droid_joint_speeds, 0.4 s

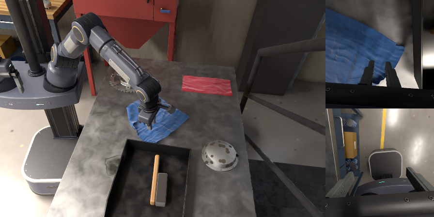R joints -42 31 8 82 -17 84 54, 372 58 245, 0 0 -100, 0 -100 0, 110. L joints 22 35 -32 67 -4 70 18, 399 595 79, -15 6 -99, 88 -45 -16, 22. Torso joints 518. Camera 1137 570 903, -71 7 -70, 5 100 4

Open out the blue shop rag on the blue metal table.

[0.00, 0.00, 0.00, 0.00, 0.00, 0.00, 0.00, 0.00, -0.01, -0.46, 0.09, 0.57, -0.17, -0.25, -0.65, 0.80, 0.000]
